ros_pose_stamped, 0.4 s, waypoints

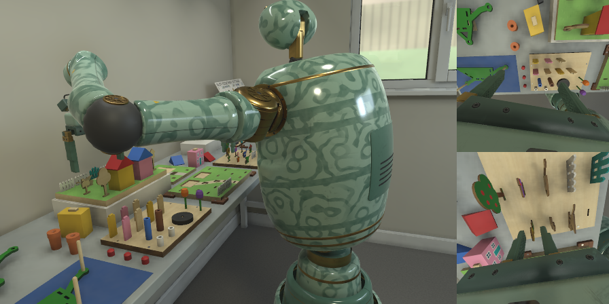R 569 -266 53, 0 0 -100, -97 -26 0, 31. L 404 439 207, 0 0 -100, 0 -100 0, 110. Base. Camera -338 862 420, 61 -75 -25, -79 -62 -5
right_pose: {position: {x: 0.5690, y: -0.2664, z: 0.0529}, orientation: {x: -0.794, y: 0.609, z: 0.000, w: 0.001}}
right_gripper: {position: 0.0306}
left_pose: {position: {x: 0.4039, y: 0.4393, z: 0.2071}, orientation: {x: -1.000, y: 0.000, z: -0.002, w: 0.000}}
left_gripper: {position: 0.1100}
base: {forward: 0.0000, left: 0.0000, turn_left: 0.000}

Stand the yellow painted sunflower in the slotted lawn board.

right_pose: {position: {x: 0.5692, y: -0.2660, z: 0.0432}, orientation: {x: -0.793, y: 0.609, z: -0.002, w: 0.001}}
